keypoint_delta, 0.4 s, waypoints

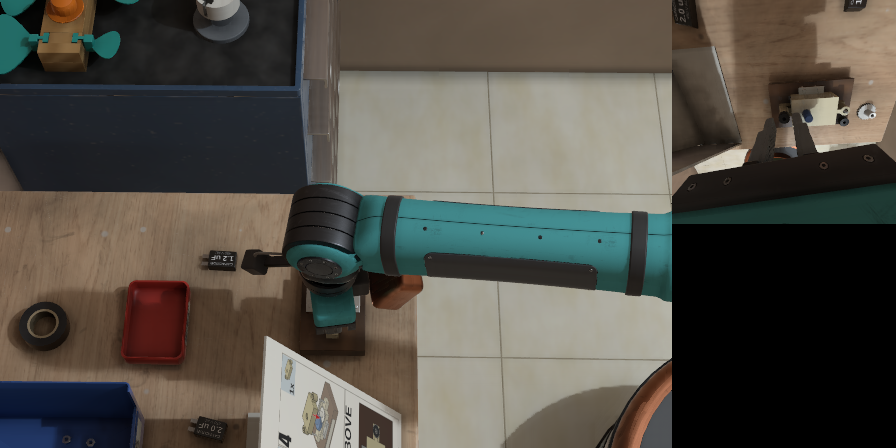R -29 1279 539, 0 100 0, -13 0 99, 24. Camera 1363, -2 89 46, 100 2 0

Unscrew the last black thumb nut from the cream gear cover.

R500519500500500500500500500
